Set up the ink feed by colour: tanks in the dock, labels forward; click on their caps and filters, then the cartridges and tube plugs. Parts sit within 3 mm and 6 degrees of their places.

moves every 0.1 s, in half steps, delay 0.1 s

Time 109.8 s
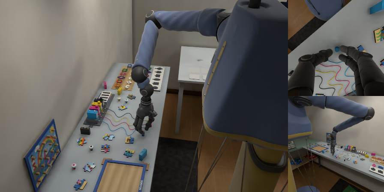C532 R502747552496600496425495434019t500479677i515520678m485520678e515617655

hold
R498510501
R498518501
R499526503
R499528503
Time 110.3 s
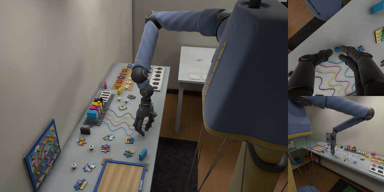C532 R502749552496600496425495434019t500479677i515520678m485520678e515619655

R499524503
R499518503
hold
hold
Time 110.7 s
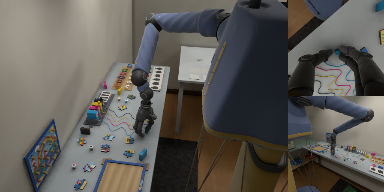C532 R502753552496600496425495434019t500479677i515520678m485520678e515621654

hold
Rt500505500i500496500m500496500
Rt500506500i500495500m500495500
Rt500506500i500495500m500495500
Rt500506500i500495500m500495500
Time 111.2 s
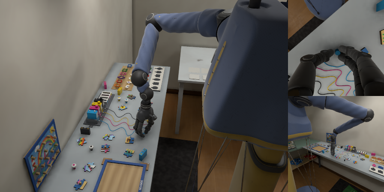C532 R502753552496600496425495434010t500483677i515516678m485516678e515621654

Rt500506500i500495500m500495500
Rt500501500i500494500m500499500
Rt500503498i500498499m500497499
Rt500506497i500496498m500495498
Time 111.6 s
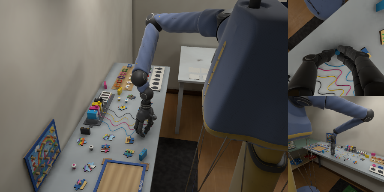C532 R502753552496600496425495434006t500485678i515513679m485514679e515621654

R498502501t500508497m500495498
R496490501
R489478506t500506498i500496498m500495498
R462468517e493466504
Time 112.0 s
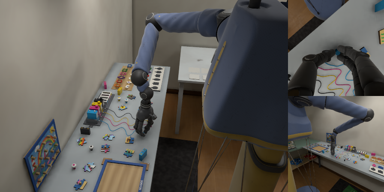C532 R501751552496600496425495434004t500487677i515513678m485514678e515619655

R434464529e492452507
R409464537e492450507
R400468542499500498500e493454504
R397470544t500506497m500494498
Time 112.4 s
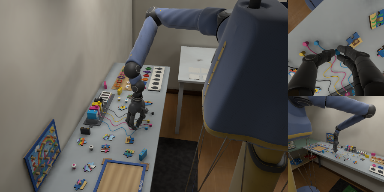C532 R485743559496600496425495434004t500487677i515513678m485514678e515610657

R395470544
R395472544t500507497i500495498m500495498e488468496
R395474544e482468489
R394474542e478470486
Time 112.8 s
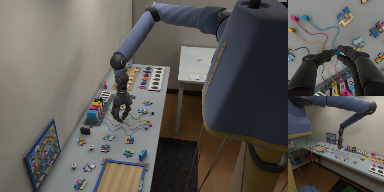C532 R465737567497600495425495434004t500487677i515513678m485514678e514605657

R394474542e478472486
R395474544e478476484
R397476544e475476481
R402480542e474480479
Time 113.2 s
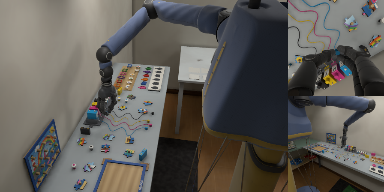C532 R443731576497600495425495434004t500487677i515513678m485514678e510599654

R411486537e473486477
R433496527e482492483
R460506518e485496486
R482508508
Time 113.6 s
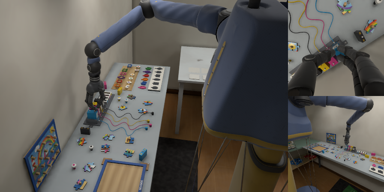C532 R427728582497600495425495434004t500487677i515513678m485514678e504597650

R495506504
hold
R499504503
hold
